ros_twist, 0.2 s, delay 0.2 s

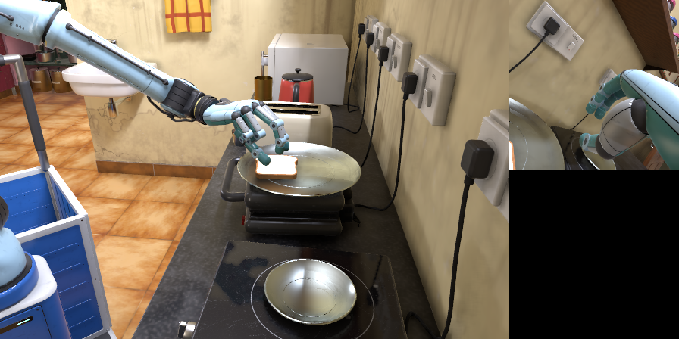R 699 545 1028, 68 19 -71, 68 19 71, 35, tips 17 29 148, 28 82 149, 7 82 149, -12 47 79, -25 47 71. Camera 1283 50 1362, -71 55 -44, 61 79 0

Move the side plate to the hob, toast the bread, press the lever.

twist: {linear: {x: -0.106, y: 0.137, z: -0.027}, angular: {x: -0.10, y: 0.26, z: -0.01}}
gripper: {position: 0.035}
thumb: {thumb_x: 0.000, thumb_y: 0.000, thumb_z: 0.000}
index: {index_x: 0.000, index_y: 0.000, index_z: 0.000}
middle: {middle_x: 0.000, middle_y: 0.000, middle_z: 0.000}
ring: {ring_x: 0.000, ring_y: 0.000, ring_z: 0.000}
little: {little_x: 0.000, little_y: 0.000, little_z: 0.000}
